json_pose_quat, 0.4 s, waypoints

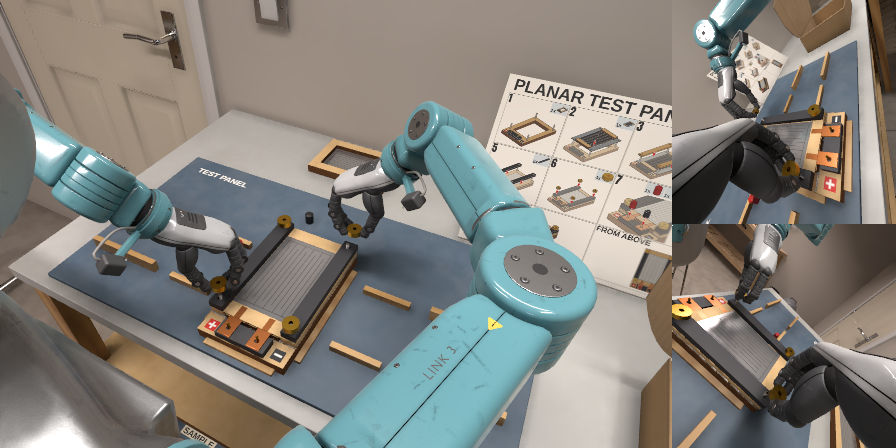R 579 -78 97, 0 0 -100, -4 100 0, 16, tips 15 32 124, 24 64 125, 5 62 125. L 387 55 89, 0 0 -100, -76 65 0, 16, tips 15 -32 124, 24 -64 125, 6 -62 125. Base. Camera 64 -313 614, 66 35 -67, 47 -88 0
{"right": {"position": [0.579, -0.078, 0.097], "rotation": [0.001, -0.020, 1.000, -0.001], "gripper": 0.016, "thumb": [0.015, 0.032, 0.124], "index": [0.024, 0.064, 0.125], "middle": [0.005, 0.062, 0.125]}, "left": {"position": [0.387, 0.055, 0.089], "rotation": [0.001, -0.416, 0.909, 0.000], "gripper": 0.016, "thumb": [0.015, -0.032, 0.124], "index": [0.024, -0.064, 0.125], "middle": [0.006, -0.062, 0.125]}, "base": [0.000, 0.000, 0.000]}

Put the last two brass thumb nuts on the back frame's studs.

{"right": {"position": [0.574, -0.067, 0.081], "rotation": [0.000, -0.041, 0.999, -0.001], "gripper": 0.002, "thumb": [0.016, 0.047, 0.119], "index": [0.023, 0.055, 0.122], "middle": [0.005, 0.056, 0.122]}, "left": {"position": [0.386, 0.055, 0.082], "rotation": [-0.001, -0.415, 0.910, 0.001], "gripper": 0.002, "thumb": [0.016, -0.042, 0.121], "index": [0.022, -0.056, 0.123], "middle": [0.006, -0.058, 0.123]}, "base": [0.000, -0.001, 0.000]}
